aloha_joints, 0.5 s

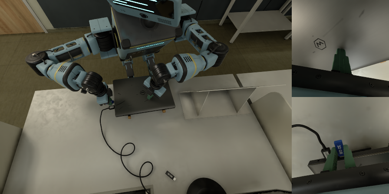R joints 133 80 -90 132 100 -86 -29, 393 -317 79, 2 16 -99, -99 15 0, 17. L joints 134 6 -89 96 99 -78 31, 446 -94 96, -2 -21 -98, 85 51 -13, 0. Torso joints 252. Base. Camera 782 -249 774, -44 17 -88, 33 94 2
[2.336, 0.105, -1.561, 1.669, 1.729, -1.368, 0.548, 0.00, 2.322, 1.389, -1.566, 2.300, 1.744, -1.508, -0.508, 0.15, 0.252, 0.000, 0.000, 0.000]

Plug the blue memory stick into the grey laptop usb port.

[2.317, 0.104, -1.578, 1.670, 1.713, -1.351, 0.547, 0.00, 2.317, 1.373, -1.565, 2.300, 1.747, -1.490, -0.496, 0.00, 0.251, 0.000, 0.000, 0.000]
